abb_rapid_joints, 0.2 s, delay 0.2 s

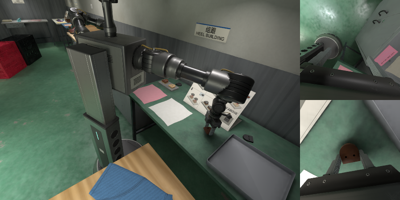R joints 84 95 -120 107 -55 -9 -30, 250 -605 33, 0 0 -100, -77 -64 0, 54. L joints 132 60 -134 133 -72 10 66, 379 397 241, 0 0 -100, 100 -1 0, 110. Torso joints 784. Base. Camera -503 -624 723, 68 44 -59, 56 -83 3
T_ROB_R: MoveAbsJ [84.1,94.8,-120.2,107.3,-55.2,-9.5,-30.2], vmax, fine, tool0;
T_ROB_R: g_MoveTo 54.4;
T_ROB_L: MoveAbsJ [131.6,60.4,-134.0,132.8,-72.2,9.7,65.9], vmax, fine, tool0;
T_ROB_L: g_MoveTo 110.0;
Set_torso [783.7];
Set_base [0.0,0.0,0.0];

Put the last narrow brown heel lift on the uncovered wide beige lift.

T_ROB_R: MoveAbsJ [86.5,92.3,-111.1,121.0,-68.9,-12.0,-16.8], vmax, fine, tool0;
T_ROB_R: g_MoveTo 44.4;
T_ROB_L: MoveAbsJ [131.4,60.2,-134.0,132.5,-72.1,9.8,65.8], vmax, fine, tool0;
Set_base [-0.2,0.0,0.0];
